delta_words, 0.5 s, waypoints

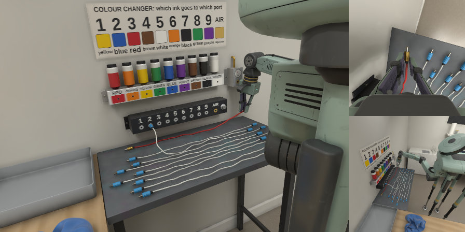R 329 338 991, -9 98 20, 60 21 -77, 12. Base. Camera 416, -3 33 94, 100 8 0

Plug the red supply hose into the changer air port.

R left 28 up 48 near 97 tipnear 2 ccw 34 tipright 6 close 12
